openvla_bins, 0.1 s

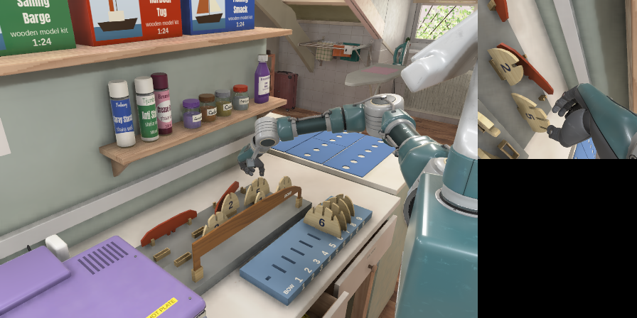R 60 47 1214, 36 64 68, -83 -11 55, 24, tips 15 27 124, 20 66 125, 4 67 125, -12 67 121, -27 69 109. Base. Camera 686, 0 -91 -42

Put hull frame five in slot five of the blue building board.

128 131 130 128 128 128 57 128 130 128 128 126 128 128 126 128 128 126 128 128 126 128 128 128 128
